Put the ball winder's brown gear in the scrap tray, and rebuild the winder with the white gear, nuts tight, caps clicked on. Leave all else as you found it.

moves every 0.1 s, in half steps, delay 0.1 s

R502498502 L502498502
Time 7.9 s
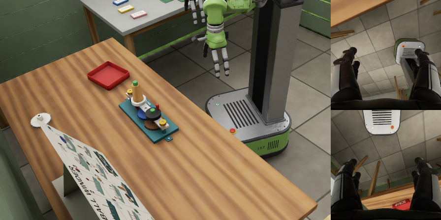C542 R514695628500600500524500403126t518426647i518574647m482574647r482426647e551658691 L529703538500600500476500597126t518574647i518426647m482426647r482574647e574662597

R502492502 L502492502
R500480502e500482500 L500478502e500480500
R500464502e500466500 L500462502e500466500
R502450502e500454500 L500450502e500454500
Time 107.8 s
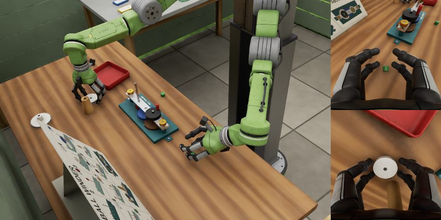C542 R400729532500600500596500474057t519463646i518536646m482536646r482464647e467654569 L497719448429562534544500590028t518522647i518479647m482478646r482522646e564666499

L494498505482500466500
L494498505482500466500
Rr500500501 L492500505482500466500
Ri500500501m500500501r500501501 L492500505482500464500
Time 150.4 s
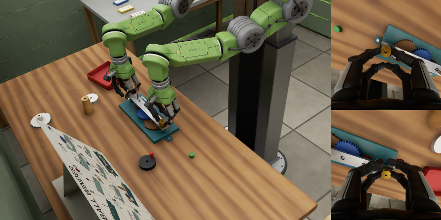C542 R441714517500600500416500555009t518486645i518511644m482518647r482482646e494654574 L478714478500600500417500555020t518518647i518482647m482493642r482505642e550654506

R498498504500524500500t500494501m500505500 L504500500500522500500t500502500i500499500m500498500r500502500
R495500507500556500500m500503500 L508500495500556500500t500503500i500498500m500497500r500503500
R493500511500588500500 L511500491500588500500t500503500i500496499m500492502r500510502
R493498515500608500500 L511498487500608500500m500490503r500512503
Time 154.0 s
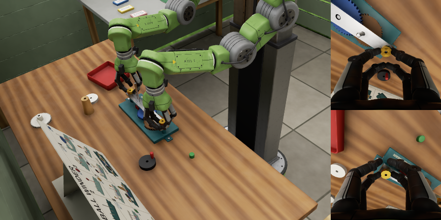C542 R444714525500600500599500485008t518486645i518510644m482518646r482481646e498663579 L475714470500600500599500485019t518517646i518483647m482494642r482506642e545664502

R484498498498374502500i500486493 L519498508500376500500
R485498493498376502500t500503498i500495497m500482492r500518493 L517498512500376500500
R487498489500376500500t500496501i500505502m500492497r500508498e493492495 L516498514500376500500e515488509
R491496487500376500500t500493502i500510503m500497499r500503499e491500491 L512498517500376500500e513490509
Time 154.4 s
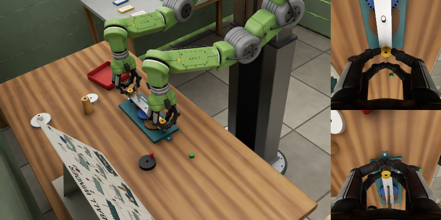C542 R441714524500600500574500567000t518491643i518503642m482517646r482482646e495660577 L479714471500600500574500567019t518517646i518482647m482494642r482506642e549661504

R492498485500374500500i500509503m500496499 L508498519500376500500
R496498482498374500500t500501500i500498500m500488496r500512496 L504498520500374500500
R502498482498376500500t500510496i500486494m500479491r500521492 L500498520500374500500
R506498483498376500500t500512495i500483492m500477490r500522490 L496498521500376500500
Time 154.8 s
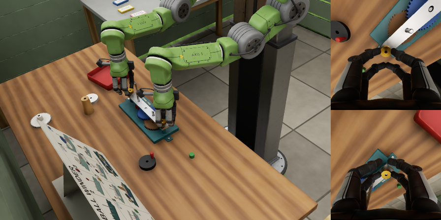C542 R439714521500600500496500600006t518487644i518509644m482518646r482482646e493658575 L480714475500600500496500600019t518517646i518483647m482494642r482506642e551657505

R509498485500376500500i500488494 L492498519500376500500
R511498487500392500500t500503499i500496498m500482493r500518493 L491498515500392502500e496488500
R509496493498422500500t500496502i500506503m500492498r500507498 L493498509500420502500
R506496497498454500500t500494502i500507503m500493498r500506498 L496498504500454500500t500491497i500513496m500505498r500495498
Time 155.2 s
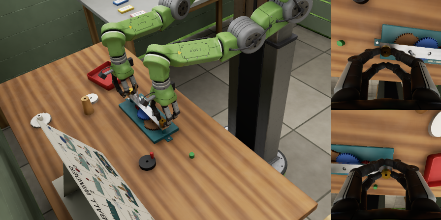C542 R441714518500600501430500571000t518491643i518503641m482518646r482483646e493655574 L479714478500600500430500572019t518517646i518482647m482494642r482506642e551654506

R504498500498478500500t500491502i500512503m500498499r500502499 L498498502500480500500t500499500i500500501m500501500r500499500
R502500500500494500500t500489502i500515503m500503500r500497500 Lt500501500i500499500m500499500r500501500
R500498500500502500500t500491502i500514503m500505500r500496501 L502500502500502500500t500501500i500499500m500498500r500502500
R498498502500524500500r500496500 L506500499500522500500t500502499i500499499
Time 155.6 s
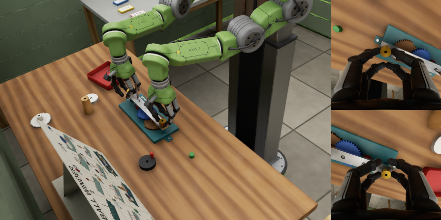C542 R441714517500600500416500555020t518480646i518517645m482520647r482480646e494654574 L478714478500600500417500555023t518518647i518480648m482493643r482507643e550653506

R495500507500556500500r500497500 L508500495500554500500t500503500i500498500m500497500r500503500
R493500513500586500500i500501500 L511500491500586500500t500505500i500496499m500490502r500510502
R494498517500608500500 L511498487500610500500t500503500i500497500m500488503r500512503
R496498519500620500500e500508504 L509498485500620500500m500489503r500511503e499524494
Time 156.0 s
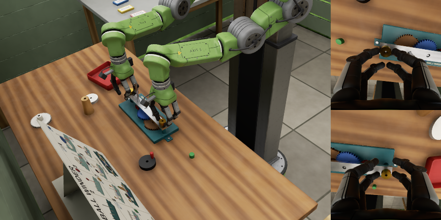C542 R440714519500600500448500585030t518477647i518523647m482523647r482477646e493657575 L480714477500600500448500585029t518522647i518478647m482487644r482513644e551655506

R500500520502624500500e503492508 L504498483500624500500m500493502r500507502
R502500520502624500500 L500498482500624500500m500496501r500504501
R506498519500624500500 L496498482500624500500
R510500517500626500500 L492500483500624500500
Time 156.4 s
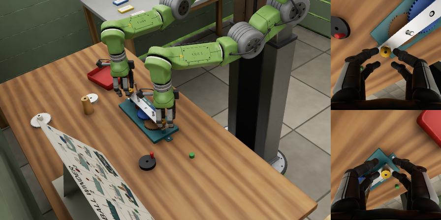C542 R439714523500600500532500595030t518477647i518523647m482523647r482477646e495657577 L480714473500600500532500595031t518523646i518476647m482478646r482522646e550659504

R514500515500624500500 L489498487500626502500m500499500
R517498512500624500500 L487498491500626502500
R519498510502624500500e507510505 L485498493498624500500e481520490
R521500504502624498500 L484500498498624500500
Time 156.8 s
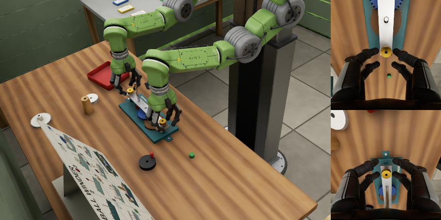C542 R442714525500600499589501546030t518477647i518523647m482523647r482477646e497661579 L478714471500600500589500545031t518523646i518476647m482478646r482522646e547661503

R520500500500624498500 L482498502500624500500
R520498496500624500500 L483498506500624500500
R517500492500626500500 L485500510500624500500
R517498488500624500500 L489500513500624500500
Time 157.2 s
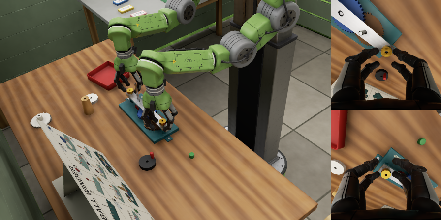C542 R446714525500600500587500451030t518477647i518523647m482523647r482477646e499665580 L474714471500600500587500451031t518523646i518476647m482477646r482522646e543665502

R513498489500620498500 L489498515500620502500
R509498489500596498500 L493498513500598502500
R505500491500562500500 L497498508500562500500
R504500496500530500500t500505500i500495500m500495500r500505500 L501498506500530500500t500495500i500506499m500505500r500495500
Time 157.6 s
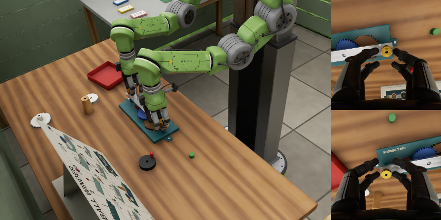C542 R448714523500600500535500406030t518477647i518523647m482523647r482477646e498668579 L471714473500600500534500406031t518523646i518476647m482477646r482522646e542667502

hold
Rt500505500i500495500m500495500 Lt500495500i500506500
Rt500505500i500495500m500495500r500505500 Lt500501500i500505500m500505500r500495500
R502498502500500500500t500502499i500497499m500497499r500503499 Lt500497499i500503499m500503499r500497499
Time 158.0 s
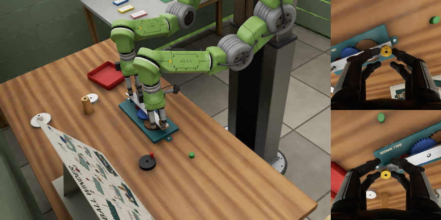C542 R448714522500600500522500402020t518482647i518518647m482519647r482480647e498669578 L471714473500600500521500402022t518520647i518481647m482482646r482518646e541667502

Rt500506497i500491496m500490496r500510496 Lt500490497i500512496m500511496r500489496
Rt500510496i500484493m500482493r500518493 Lt500484494i500519491m500518492r500482492
R500498502500486500500t500513494i500481491m500477490r500523490 L504500498500486500500t500483493i500522490m500519491r500481491
R499498506500464500500t500509496i500486494 L504500496500464500500t500482493i500523490m500514494
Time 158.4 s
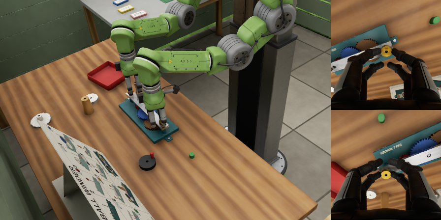C542 R448714522500600500522500403000t518491643i518506642m482517646r482482646e498669578 L471714473500600500522501403019t518518646i518483646m482494642r482506642e542667502

R497498510500432500500t500503498i500495498m500482492r500518492 L507498493500432500500i500523490m500511495r500489495e500498498
R493498515500402502500t500496502i500505503m500492498r500508498 L511498489500402500500e504498498
R489498515498382502500t500492503i500510504m500497499r500503499 L513498489500382500500
R485498512498376500500 L517498490500376500500
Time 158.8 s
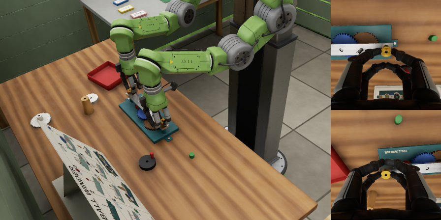C542 R447714524500600500561500421000t518491643i518505642m482517646r482482646e499666579 L472714472500600500561501421019t518518646i518483646m482494642r482506642e542667501

R485498510500376500500t500502499i500498499m500488495r500512496 L519498494500376500500
R482498504500376502500t500511495i500486493m500479491r500521491 L520498498500376500500
R482498500500374502500t500512495i500484492m500477490r500523490 L521498504500376500500
R483498496500376502500i500489495 L519498508502376500500
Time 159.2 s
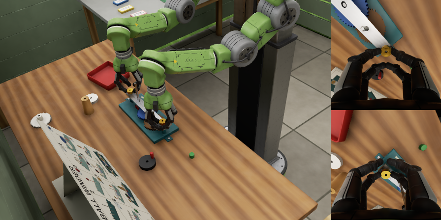C542 R443714526500600500600500507000t518492643i518505641m482517646r482482646e497661579 L476714470500600500600500507019t518517646i518483646m482494642r482506642e546663502

R485498493498376500500t500503499i500496498m500482492r500517493 L517498510502374500500
R487496489498376500500t500495502i500506503m500492498r500507498e491492495 L516498514500374500500e515488509
R491498487498374500500t500492503i500510504m500496499r500503500e493500493 L512498517500376500500e513490509
R494498484500376502500m500496499r500503499 L510500519500376500500
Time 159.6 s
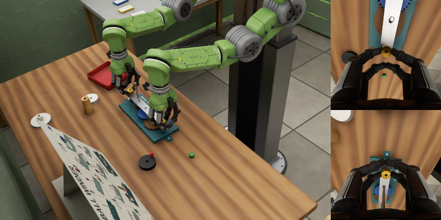C542 R440714524500600500558500582000t518490644i518506642m482518646r482482646e495659577 L480714472500600500558500582019t518517646i518483646m482494642r482506642e550660504

R496498482500376502500t500501499i500498499m500488495r500512496 L504498520500376500500
R500498482500376500500t500511495i500486493m500479491r500520491 L502498520500376500500
R506498483500376500500t500512495i500483492m500477490r500522490 L496498521500376500500
R511498485498376500500i500489495 L494498519500376500500
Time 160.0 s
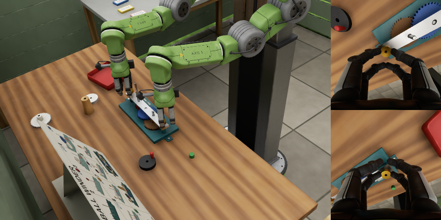C542 R439714520500600500485500599002t518490643i518507643m482517646r482482646e493657575 L480714475500600500485500599019t518517646i518483646m482494642r482506642e551657505

R511498489498392500500t500502499i500496499m500482493r500517493e502494498 L491498515500392500500e494488501
R509498493498422500500t500495502i500506503m500492498r500507498 L493498511500422502500
R506498495500454500500t500492503i500510504m500496499r500503500 L497498506500454500500
R504494500500480500500m500496499 L498494502500480500500
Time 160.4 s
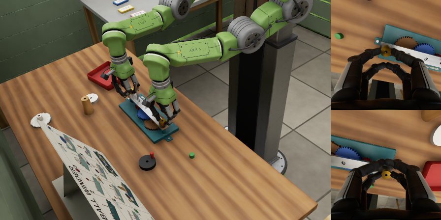C542 R441714518500600500419500559000t518490644i518506643m482518646r482482646e494655574 L479714478500600500420500560018t518517646i518483646m482494642r482506642e551653506

Rt500502499i500499499m500488495r500511496 L500494502
R502496502t500510495i500487493m500479491r500520491
Rt500512495i500483492m500478490r500523490
Ri500488495 L502498500
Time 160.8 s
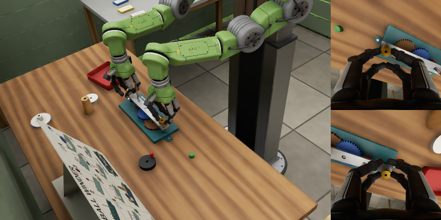C542 R441713517500600500417500555000t518492642i518505641m482517646r482482646e494654574 L478713478500600500417500556018t518517646i518483646m482494642r482506642e550653506

Rt500503500i500496499m500482493r500518493
Rt500495502i500506503m500492498r500507498
R502484502t500492503i500511504m500497499r500503499 L502484502
R502456502t500493502 L502458502t500485494i499522491m500509496r500490496e498494498
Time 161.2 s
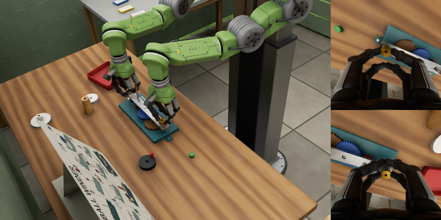C542 R441713517500600500417500555000t518490644i518506642m482518646r482482646e494654574 L478713478500600500417500556018t518517646i518483646m482494642r482506642e550653506

R494450501500508500500t500501499i500499499m500489496r500511496 L503450492500506500500e495496494
R482470500500520500500t500510496i500487494m500481492r500519492 L507470475500520500500i499521491r500491496
R460492498500544500500t500511496i500485494m500480492r500520492 L514492442500542500500m500509496
R433498497500572500500i500490496 L518498406500570500500
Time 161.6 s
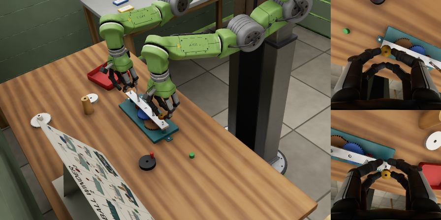C542 R439706517500600500422500563000t518491643i518505642m482517646r482482646e491651572 L479706475500600500423500563019t518517646i518483646m482494642r482505643e549653504

R417498496500590500500t500501500i500498500m500485495r500515495 L522498379500588500500t500486494
R415498499500596500500t500493502i500509503m500495499r500505499 L521500371500594500500
R430508501500582500500t500492502i500510503m500497499r500503499 L519508388498582500500
R454526503500558502500t500494502 L514522420498562500500
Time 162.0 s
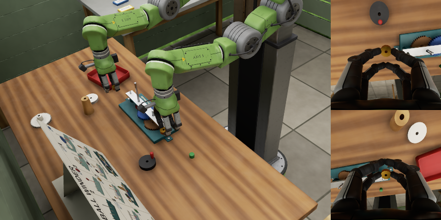C542 R422706516501600500473500596003t518489644i518507643m482518646r482482646e479651566 L483706451500600501472499596019t518517646i518483646m482494643r482505643e544655494

R478554504500532502500t500503499i500497499m500489496r500511496 L510548457498536500500
R494582505500514502500t500510497i500487495m500482493r500518493 L506578483498516500500
R500590504t500510496i500486494m500481492r500519492 L504590498
R502578502498500502500i500491496r500519493 L502582502
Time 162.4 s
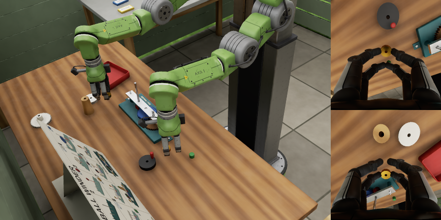C542 R418719517501600501494499600000t518491643i518505642m482517646r482482646e477656565 L485718442501600501495499600019t518517646i518483646m482494643r482505643e543660491

R502552502t500501500i500498500m500485495r500515495 L500556504
R502526502t500494503i500508504m500496499r500504499 L500530504
R502508502t500493503i500509504m500497499r500503499 L500510504t500493497i500511496m500504498r500496498
Rt500491502i500512503m500500499r500500499 Lt500501500i500501500m500501500r500499500
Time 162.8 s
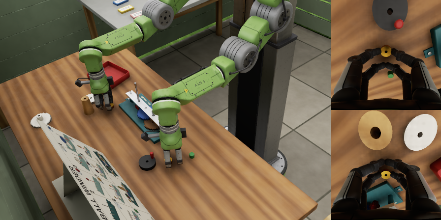C542 R417728517500600500494500600002t518489644i518507643m482518646r482482646e477659566 L484728442501600501494499600019t518517646i518483646m482494643r482505643e543663492

Rt500491501i500512502m500504500r500497500 Li500499500m500499500r500501500
R500498502500498500500t500492501i500510502m500505501r500496501 L500500502t500501500i500498500m500498500r500502500
Ri500507501m500505501r500496501 Lt500502500i500498500m500498500r500502500
Rm500503501r500498501 Lt500503500i500498500m500497500r500503500
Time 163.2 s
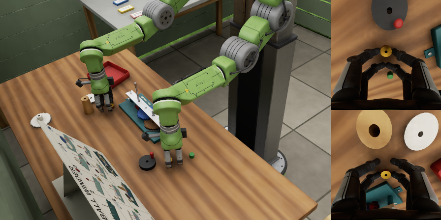C542 R418728517500600500494500600026t518479646i518521646m482522647r482478646e477659566 L484728442500600501494499600023t518519647i518480647m482492643r482507643e543663492

Rm500501500r500499500 Lt500505500i500496500m500490502r500510502
Lt500503500i500496500m500489503r500512503
Lt500501500m500490503r500511503
L502488502i500499500m500493502r500507502
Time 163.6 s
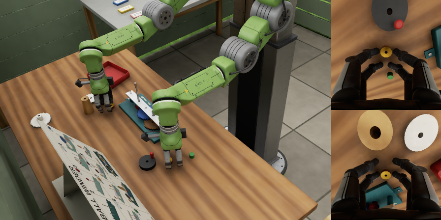C542 R417728517500600500493500600030t518477647i518523647m482523647r482477647e477659566 L484728442500600501494500600031t518524647i518477647m482483645r482517645e543663492

L502472502i500501500r500504501
L500446502i500501500
L502414502r500502500
L500402504500508500500t500505500i500495500m500494500r500506500
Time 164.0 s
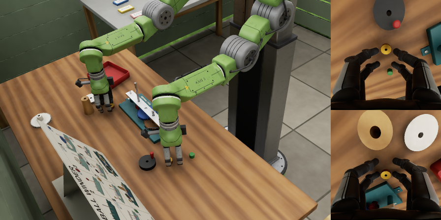C542 R417728517500600500493500600030t518477647i518523647m482523647r482477647e477659566 L484721442500600500494500600031t518523647i518477647m482478646r482522647e544659492

L497410508500522500500
L492440519500548500500t500504500e488484497
Re498502498 L483468528500580498500e486504501
L476490537500604498500
